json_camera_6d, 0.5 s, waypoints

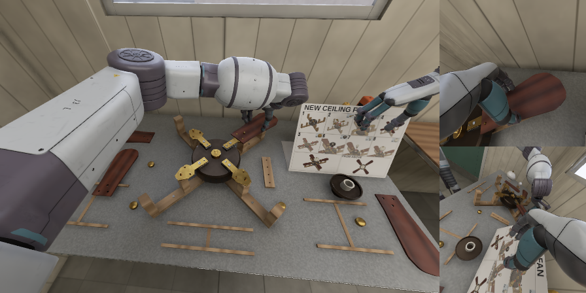R 529 -73 529, 0 66 75, -99 -11 10, 60, tips 21 18 153, 33 98 155, 9 99 155. L 170 -110 735, -1 65 76, 69 55 -47, 66, tips 18 -15 153, 30 -100 155, 6 -103 154. Base. Camera 618, 0 -67 -75
{"right": {"position": [0.529, -0.073, 0.529], "rotation": [-0.155, 0.742, -0.653, -0.988, -0.115, 0.104], "gripper": 0.060, "thumb": [0.021, 0.018, 0.153], "index": [0.033, 0.098, 0.155], "middle": [0.009, 0.099, 0.155]}, "left": {"position": [0.170, -0.110, 0.735], "rotation": [0.728, -0.517, 0.451, 0.686, 0.554, -0.472], "gripper": 0.066, "thumb": [0.018, -0.015, 0.153], "index": [0.030, -0.100, 0.155], "middle": [0.006, -0.103, 0.154]}, "base": [0.000, 0.000, 0.000]}

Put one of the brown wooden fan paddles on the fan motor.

{"right": {"position": [0.529, -0.073, 0.529], "rotation": [-0.155, 0.742, -0.653, -0.988, -0.115, 0.104], "gripper": 0.060, "thumb": [0.022, 0.017, 0.153], "index": [0.033, 0.098, 0.155], "middle": [0.009, 0.099, 0.155]}, "left": {"position": [0.170, -0.110, 0.736], "rotation": [0.728, -0.516, 0.452, 0.686, 0.554, -0.472], "gripper": 0.081, "thumb": [0.022, -0.006, 0.153], "index": [0.030, -0.109, 0.155], "middle": [0.006, -0.108, 0.155]}, "base": [0.000, 0.000, 0.000]}
